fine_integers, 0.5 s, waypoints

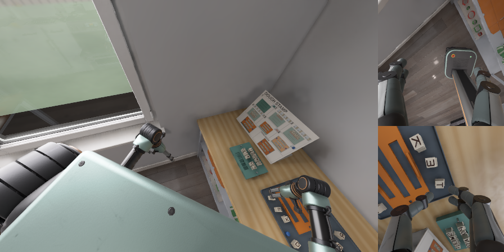R 387 -370 83, 0 0 -100, -33 94 0, 29, tips 0 -23 146, 12 22 147, -12 22 147. L 321 290 154, 0 0 -100, 0 -100 0, 126, tips 0 75 145, 12 -74 147, -12 -74 147. Base. Camera 118 28 844, 54 23 -81, 39 -92 0
38742,-36994,8345,-5227,30964,44,2874,0,-2348,14554,1151,2238,14675,-1151,2232,14654,32132,28993,15428,31407,-1,-29,12610,0,7513,14545,1151,-7407,14654,-1152,-7407,14654,0,0,0

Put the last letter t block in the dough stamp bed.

37977,-37753,7145,-5194,30996,38,2791,0,-2264,14548,1151,2162,14665,-1152,2191,14646,32216,29018,15463,31382,-10,-35,12610,0,7515,14544,1152,-7410,14652,-1151,-7410,14652,20,4,2
